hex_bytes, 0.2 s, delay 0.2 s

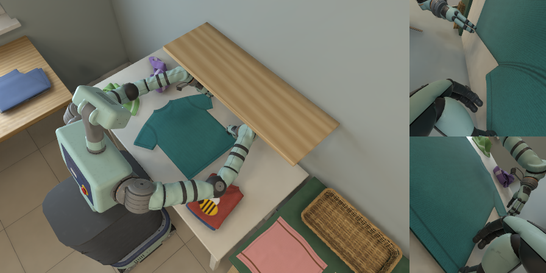R 151 1248 748, 14 98 13, -65 0 76, 40, tips 13 13 104, 18 66 105, 3 65 105. L 15 1247 1020, 31 91 29, -80 8 59, 40, tips 12 -13 104, 18 -66 105, 4 -66 105. Base. Camera 1276, 0 86 51, 100 0 0

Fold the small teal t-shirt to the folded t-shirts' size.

80480180F8018138007DB8008008008008008008008008008008018117FC8088117FF800800800800800800800800800800800800
